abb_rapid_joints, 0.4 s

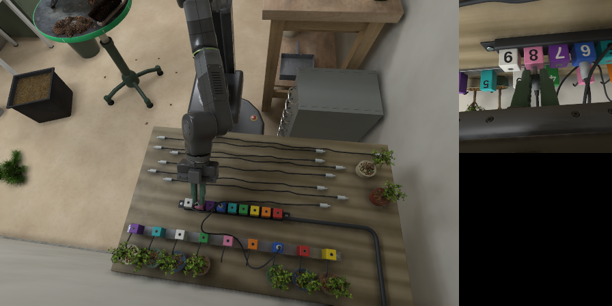R joints -16 22 94 -32 23 42, 645 66 61, 71 -1 -71, 1 100 0, 11. Torso joints 253. Base. Camera 784 220 740, -40 -11 -91, -11 99 -7
MoveAbsJ [-16.4,21.6,94.5,-31.7,23.2,41.8], vmax, fine, tool0;
g_MoveTo 10.9;
Set_torso [253.4];
Set_base [0.0,0.0,0.0];

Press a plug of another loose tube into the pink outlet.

MoveAbsJ [-16.5,21.5,94.2,-31.1,23.9,41.3], vmax, fine, tool0;
g_MoveTo 0.0;
Set_base [-0.1,-0.3,0.0];
